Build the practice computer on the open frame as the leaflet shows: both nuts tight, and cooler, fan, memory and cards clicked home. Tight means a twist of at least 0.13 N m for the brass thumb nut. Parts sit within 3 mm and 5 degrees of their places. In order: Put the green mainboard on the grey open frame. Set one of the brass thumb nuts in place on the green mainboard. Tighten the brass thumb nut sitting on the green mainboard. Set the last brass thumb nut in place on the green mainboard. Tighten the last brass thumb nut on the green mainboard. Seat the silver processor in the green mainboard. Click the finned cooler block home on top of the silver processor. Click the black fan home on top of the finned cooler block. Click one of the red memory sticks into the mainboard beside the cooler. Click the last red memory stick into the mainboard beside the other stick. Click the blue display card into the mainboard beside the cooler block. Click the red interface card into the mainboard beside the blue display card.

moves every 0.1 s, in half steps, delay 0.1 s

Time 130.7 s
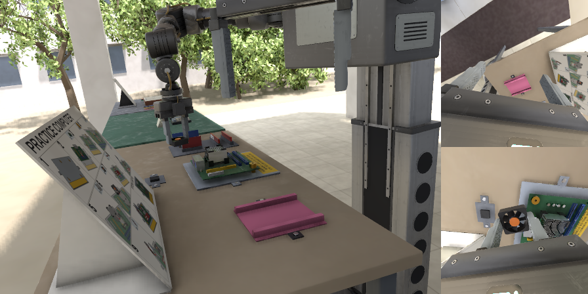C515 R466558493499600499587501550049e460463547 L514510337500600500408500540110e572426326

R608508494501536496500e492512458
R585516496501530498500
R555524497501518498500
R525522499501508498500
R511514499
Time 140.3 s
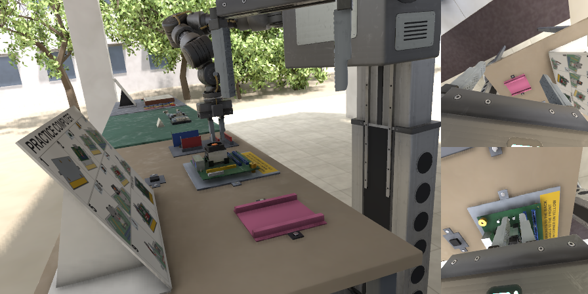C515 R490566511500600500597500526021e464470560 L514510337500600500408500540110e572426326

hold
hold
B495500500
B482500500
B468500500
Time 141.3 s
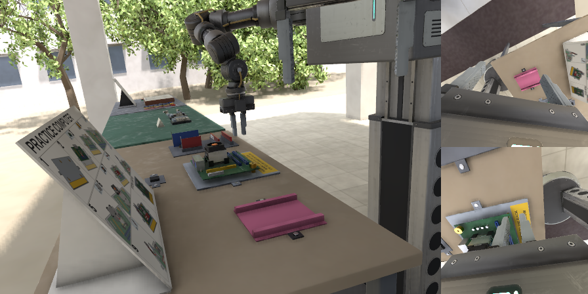C515 R509565519499600499597501526021e481470567 L533509345499600500408499540110e590426333

hold
hold
hold
hold
hold
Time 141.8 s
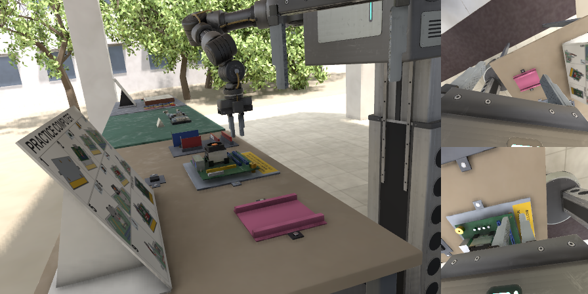C515 R508565519500600500597500526021e481470567 L532510345500600500408500540110e589426333

hold
hold
hold
R501496519
R495494538
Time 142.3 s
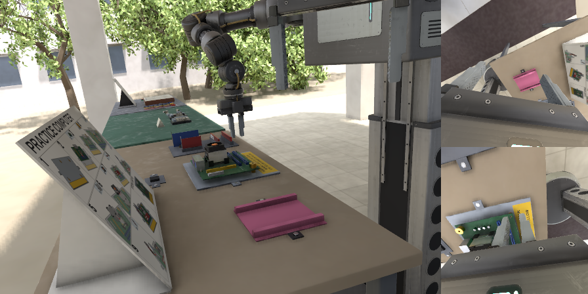C515 R507565519500600500597500526021e481470567 L531510344500600500408500540110e589426333

R487494567
R482492591
R480492611
R480492617
R480494623
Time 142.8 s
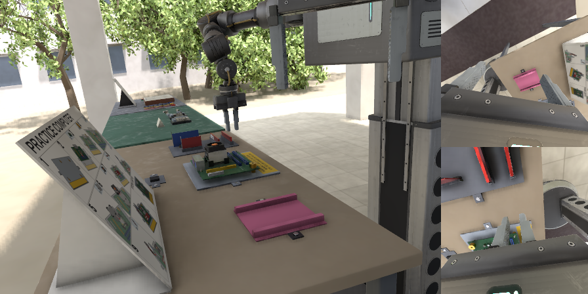C515 R503564540500600499597500526021e495469591 L531510344500600500408500540110e589426333

R479500621
R480508609
R482516597
R487524567
R493526538
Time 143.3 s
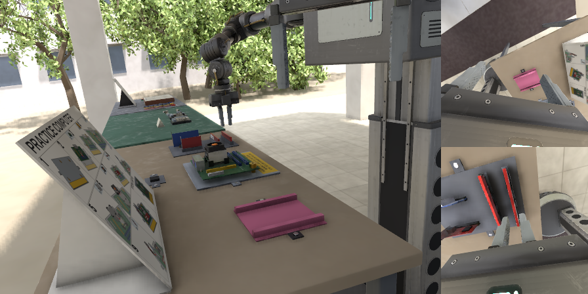C515 R498565567500600499597500526021e522469615 L531510344500600500408500540110e590426333

R498518514
R499506504
hold
hold
hold
R498518499
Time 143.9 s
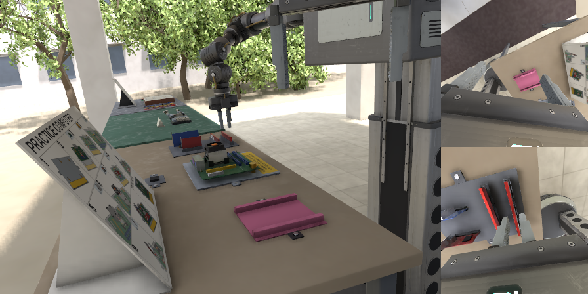C515 R497568571500600500597500526021e525470616 L531510344500600500408500540110e590426333

R496534499
R498542499
R500538500
R500524500
hold
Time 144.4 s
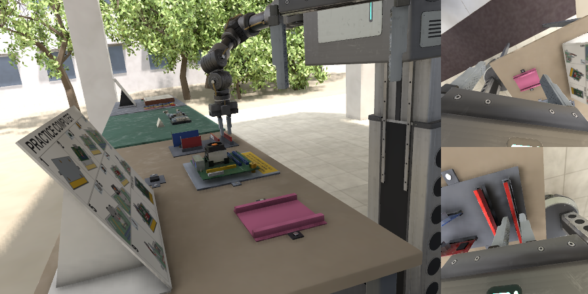C515 R497576571500600500597500526021e522471614 L531510344500600500408500540110e590426333

hold
R501500498500502500479
R500500500
R500500500500500500500
hold
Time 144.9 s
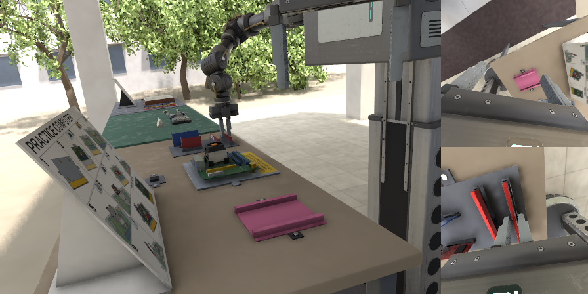C515 R497577571500600500597500525008e521472614 L531510344500600500408500540110e590426333

hold
hold
R500480500
R501460498
R501450488
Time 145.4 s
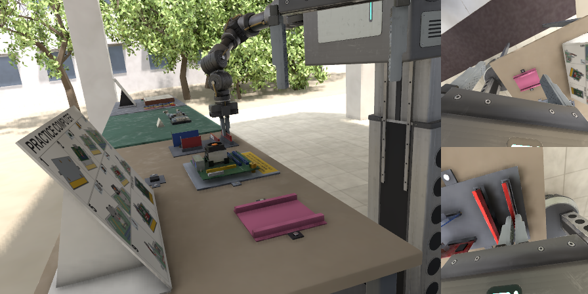C515 R497575571500600500597500526005e522471614 L531510344500600500408500540110e590426333

R504452474
R503456440
R504464407
R503474384e395490425
R504480372
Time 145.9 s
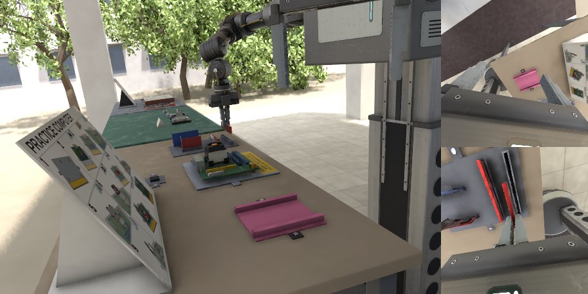C515 R498564556500600500597500526005e516470611 L531510344500600500408500540110e589426333

R507486371
R509490369500500500500
R508494367
R507498369e416496348
R507504369e431492344
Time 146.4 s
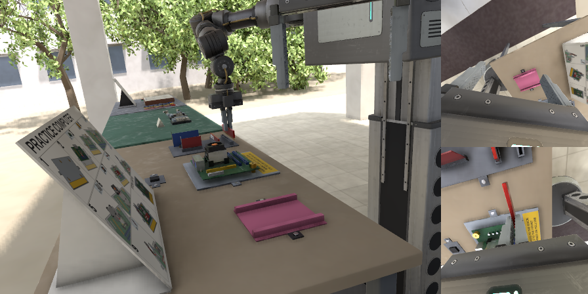C515 R500561523500600500597500526005e487469580 L531510344500600500408500540110e589426333

R507510371e446488342
R506520387e466502367
R505528412e482516397
R503532447e492524441
R500532479
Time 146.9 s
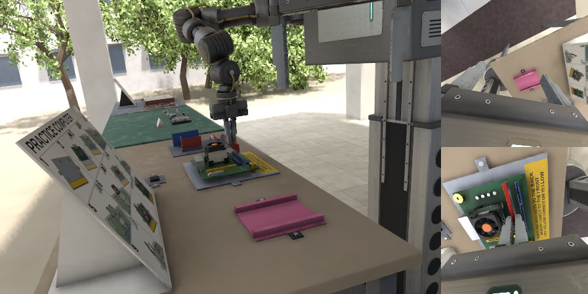C515 R501566494500600501597500526005e476469543 L531511344500600500408500540110e589426333

R501520496
R502508501
hold
hold
hold
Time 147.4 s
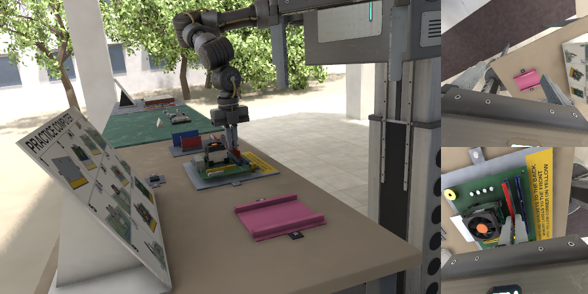C515 R501569493500600500597500526005e475472540 L531510344500600500408500540110e589426333

R498502501
R498506501
R498510499
R501512498
R500510500
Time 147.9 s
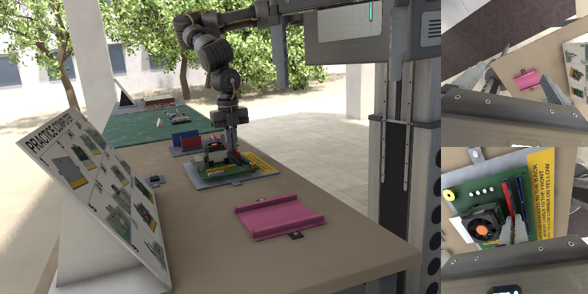C515 R501571493500600500597500526005e475473540 L531510344500600500408500540110e589426333

R500508500
R500510500500500500500
R500512500
R501514498
R501514498
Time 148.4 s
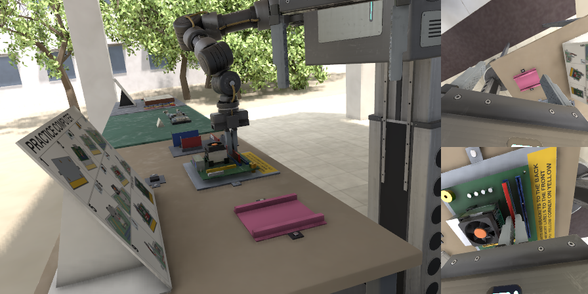C515 R501572493500600500597500526005e476475540 L531510344500600500408500540110e589426333

R501516498
R501520498
R501522498
R501526498
R501530498
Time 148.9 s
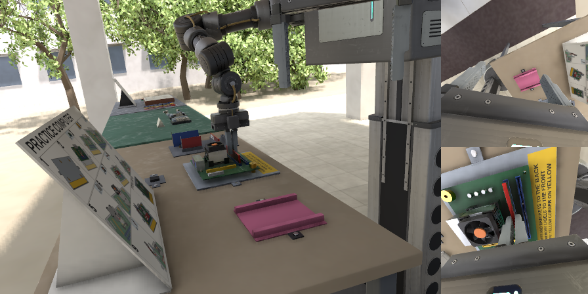C515 R501573493499600501597501526005e476475540 L532510344500600500408500540110e589426333

R498502499500500500500
hold
hold
R498500499500500500500
hold
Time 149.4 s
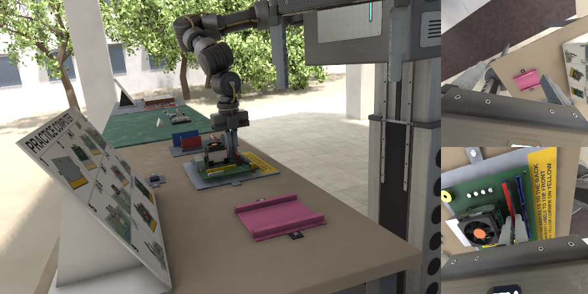C515 R501573493500600501597500526005e476475540 L531510344500600500408500540110e590426333

hold
R501500498498500499500
R501498498
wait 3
R501498498498500499510
R501498498498500499508
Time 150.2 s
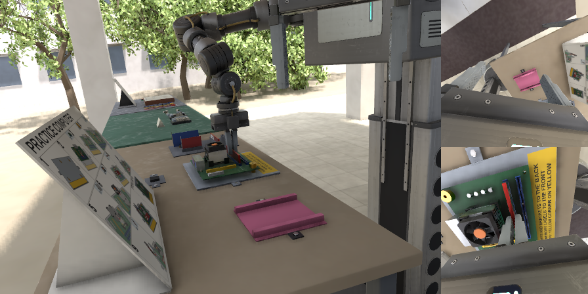C515 R501573493500600500597500526005e476475540 L531510344500600500408500540110e590426333

hold
hold
R499490502
R499472502
R500450500500500500508
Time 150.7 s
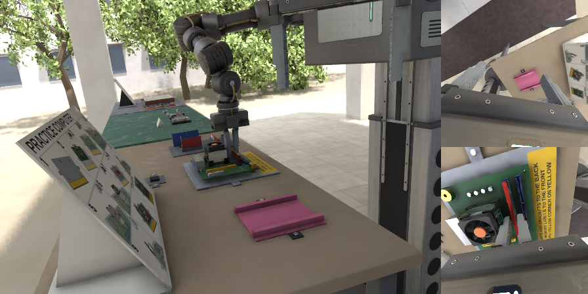C515 R501571493500600500597500526013e475473541 L531510344500600500408500540110e590426333

R500436500
R497438516
R492454541
R484470575e516470588
R477484606e530478619
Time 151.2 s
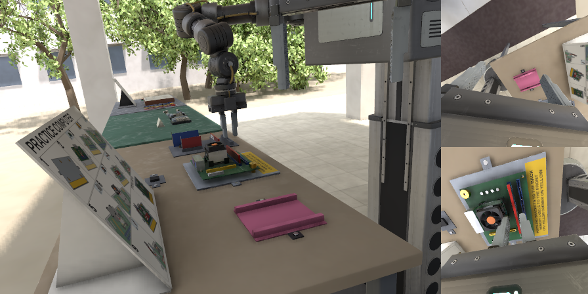C515 R500558496500600500597500526021e476464546 L531511344500600500408500540110e589426333

R473494626e547494645
R474504632e562508650
R474508630e575512643
R472512629502498501500e582510631
R473516628
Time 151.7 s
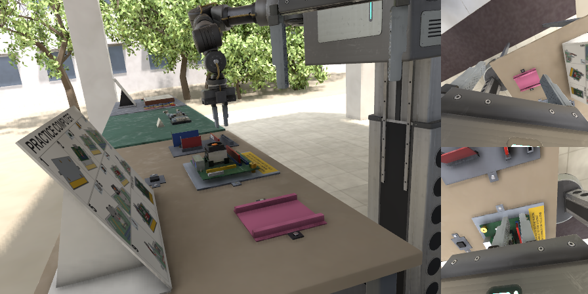C515 R493557527500600499597500526021e489463582 L531510344500600500408500540110e589426333

R472522629
R474528624
R476534616
R482536591
R487534557
